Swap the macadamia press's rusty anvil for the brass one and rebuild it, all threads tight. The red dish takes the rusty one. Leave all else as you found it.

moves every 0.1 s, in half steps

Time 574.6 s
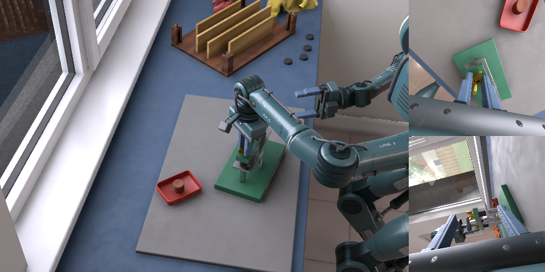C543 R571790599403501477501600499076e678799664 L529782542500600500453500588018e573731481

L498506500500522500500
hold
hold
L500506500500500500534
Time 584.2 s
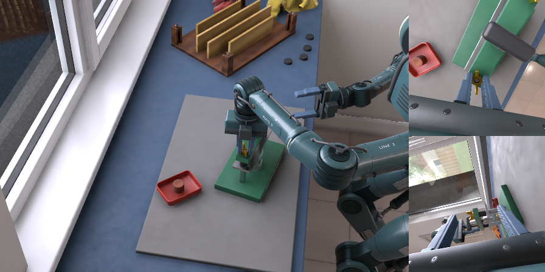C543 R571790599403501477501600499076e678799664 L529782541500600500597500477018e573732480

L500500500500588502500e500498500
L500500502500566500500
L502500500500546500500
L502500500500528500500
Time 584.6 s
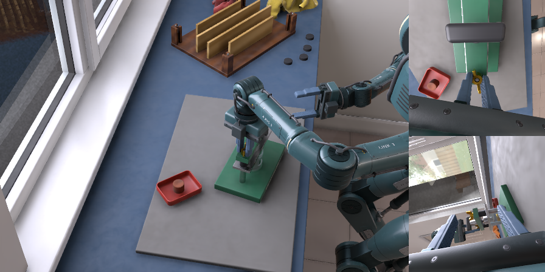C543 R571790599403501477501600499076e678799664 L529782541500600500576500436017e573732480

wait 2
L502500500500506500540
L502500500500504500540
L502500500500504500540
L502500500500504500540
L502500500500504500540
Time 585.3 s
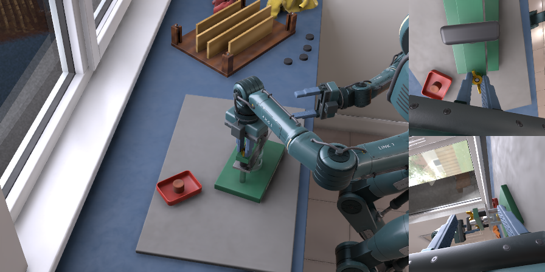C543 R571790599403501477501600499076e678799664 L528782541500600500574500432017e573732480

L502500500500504500540
L502500500500504500540
L500500500500502500532
hold
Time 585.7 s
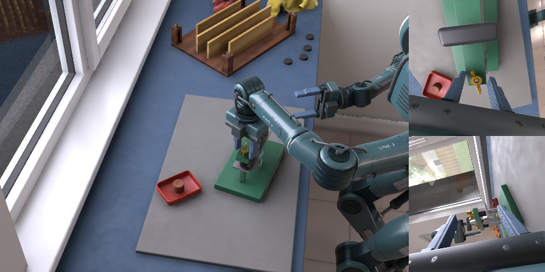C543 R571790599403501477501600499076e678799664 L529782541500600500572500431046e573732480

hold
hold
hold
L498498500
L498484500
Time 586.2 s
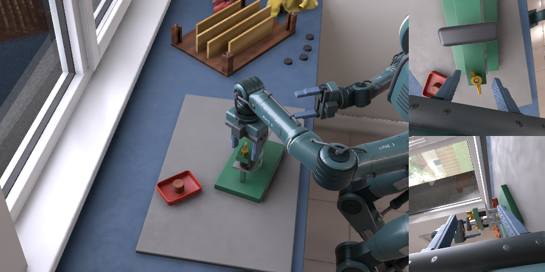C543 R571790599403501477501600499076e678799664 L529782541500600500572500431060e573732480

L500464500
L503444494
L507434483
L515444458e518472464
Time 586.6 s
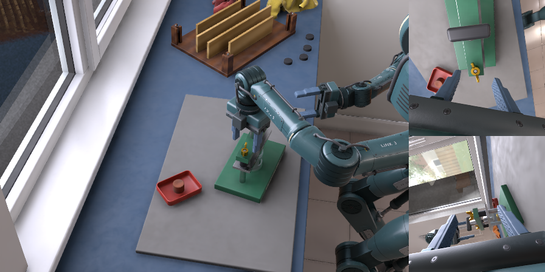C543 R571790599403501477501600499076e678799664 L529772540500600500572500431060e574728480

L526462431
L532476416
L532484416
L525488435
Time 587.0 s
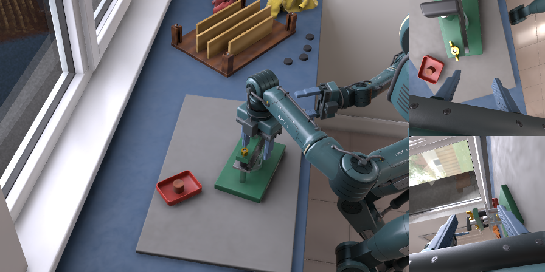C543 R571790599403501477501600499076e678799664 L535766524500600500572500431060e581726466

L517492458
L510496479
L503500492
hold
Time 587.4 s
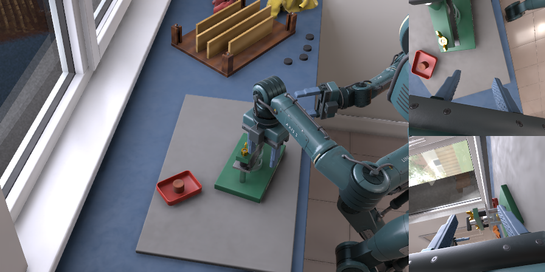C543 R571790599403501477501600499076e678799664 L538764518500600500572500431060e584727461

hold
hold
hold
hold
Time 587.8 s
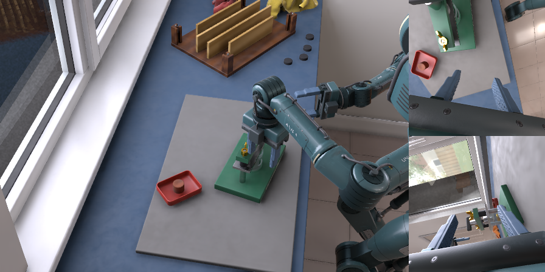C543 R571790599403501477501600499076e678799664 L538764518500600500572500431060e584727461

hold
hold
hold
hold
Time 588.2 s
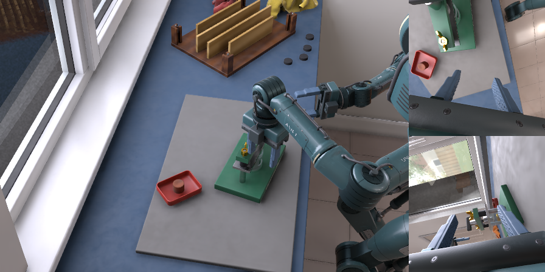C543 R571790599403501477501600499076e678799664 L538765518500600500572500431060e584727461

done
